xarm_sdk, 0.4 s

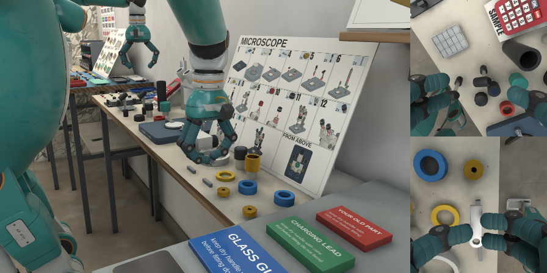R 338 -366 53, -1 0 -100, -100 0 1, 7, tips 0 -14 130, 12 10 131, -12 10 131. L 428 295 172, 0 0 -100, 86 -51 0, 57, tips 0 38 136, 12 -37 137, -12 -37 137. Base. Camera 34 -898 305, 46 83 -31, 87 -49 0
right.set_servo_cartesian([337.8, -366.4, 53.0, 179.5, -0.1, -90.1])
right.set_gripper_position(48)
right.move_thumb(0.0, -14.3, 130.1)
right.move_index(11.5, 9.8, 131.2)
right.move_middle(-11.5, 10.0, 131.5)
left.set_servo_cartesian([427.9, 295.3, 171.7, -179.8, 0.0, 59.6])
left.set_gripper_position(387)
left.move_thumb(0.0, 37.9, 135.7)
left.move_index(11.5, -36.9, 136.8)
left.move_middle(-11.5, -36.5, 136.7)
base.move(0.0, 0.0, 0.0)

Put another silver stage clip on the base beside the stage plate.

right.set_servo_cartesian([348.4, -330.4, 57.6, 179.5, -0.1, -69.1])
right.set_gripper_position(0)
right.move_thumb(0.0, -9.7, 127.7)
right.move_index(11.5, 6.8, 129.7)
right.move_middle(-11.5, 5.7, 129.4)
left.set_servo_cartesian([427.7, 295.0, 172.0, -179.8, 0.0, 59.6])
left.set_gripper_position(389)
left.move_thumb(0.0, 37.8, 135.2)
left.move_index(11.5, -37.2, 136.9)
left.move_middle(-11.5, -36.8, 136.7)
